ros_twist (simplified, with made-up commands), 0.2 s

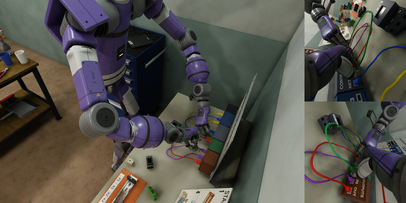R 494 -63 754, 57 2 -82, 1 100 2, 1, tips 15 36 124, 16 58 125, 7 45 63, -10 44 55. L 510 63 730, 57 -2 -82, 0 100 -2, 6, tips 15 -31 124, 16 -62 126, 6 -43 74, -10 -41 66. Base. Camera 562 -591 1526, -36 62 -70, 85 52 2

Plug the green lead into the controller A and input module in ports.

right_twist: {linear: {x: 0.000, y: 0.000, z: 0.000}, angular: {x: 0.00, y: 0.00, z: 0.00}}
right_gripper: {position: 0.000}
right_thumb: {thumb_x: 0.000, thumb_y: 0.000, thumb_z: 0.000}
right_index: {index_x: 0.000, index_y: 0.000, index_z: 0.000}
right_middle: {middle_x: 0.000, middle_y: 0.000, middle_z: 0.000}
right_ring: {ring_x: 0.000, ring_y: 0.000, ring_z: 0.000}
left_twist: {linear: {x: 0.000, y: 0.000, z: 0.000}, angular: {x: 0.00, y: 0.00, z: 0.00}}
left_gripper: {position: 0.000}
left_thumb: {thumb_x: -0.003, thumb_y: -0.024, thumb_z: 0.000}
left_index: {index_x: 0.001, index_y: 0.029, index_z: 0.000}
left_middle: {middle_x: 0.000, middle_y: 0.000, middle_z: 0.000}
left_ring: {ring_x: 0.000, ring_y: 0.000, ring_z: 0.000}
cmd_vel: {linear: {x: 0.000, y: 0.000}, angular: {z: 0.00}}
